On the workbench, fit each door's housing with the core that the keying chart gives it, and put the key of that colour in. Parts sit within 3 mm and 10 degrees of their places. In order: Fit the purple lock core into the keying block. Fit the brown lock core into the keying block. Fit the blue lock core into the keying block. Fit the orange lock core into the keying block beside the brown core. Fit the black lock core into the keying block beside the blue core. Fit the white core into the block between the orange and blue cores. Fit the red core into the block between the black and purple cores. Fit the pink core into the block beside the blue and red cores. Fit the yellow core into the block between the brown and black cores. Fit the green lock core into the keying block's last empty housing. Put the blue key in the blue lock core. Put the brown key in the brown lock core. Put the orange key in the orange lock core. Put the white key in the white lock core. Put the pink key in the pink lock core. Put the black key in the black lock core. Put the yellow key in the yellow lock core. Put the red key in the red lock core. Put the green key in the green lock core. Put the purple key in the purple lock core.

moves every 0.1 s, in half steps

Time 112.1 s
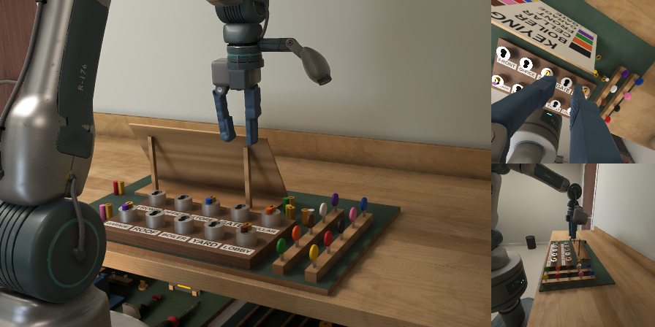C518 R495581543500600499595500468030e450487465

R450470593502480500500
R447480595502480500500
R449488595502480502500
R449496595502480502500
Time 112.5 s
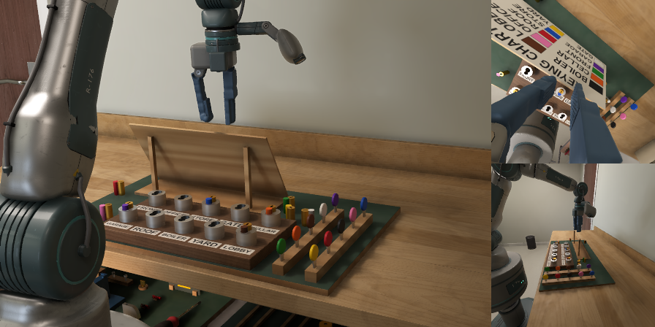C518 R484577563500600499598499482030e449493477

R449500595502480500500
R447504595502480500500
R447510595502480500500
R452520593502480500500
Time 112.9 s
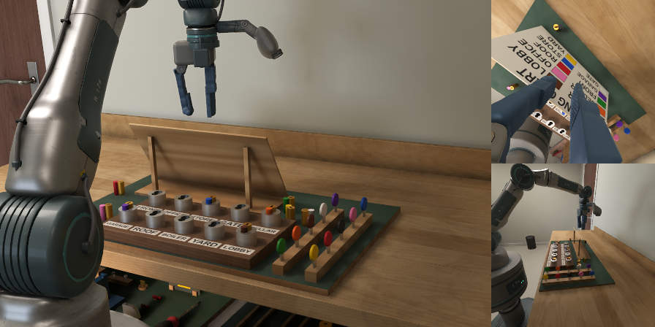C518 R473578584500600499600500497030e448503493

R452528591502482500500
R455540586504482501500
R458554578504484501500
R465570565502486502500
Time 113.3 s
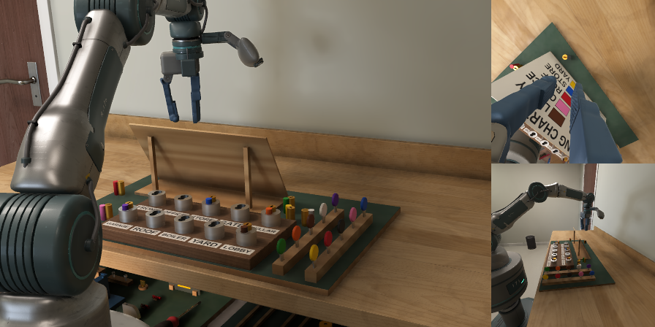C518 R463587603500600500599500510030e446519509

R471584552502488502500
R480592533502492500500
R489586514
R497566504
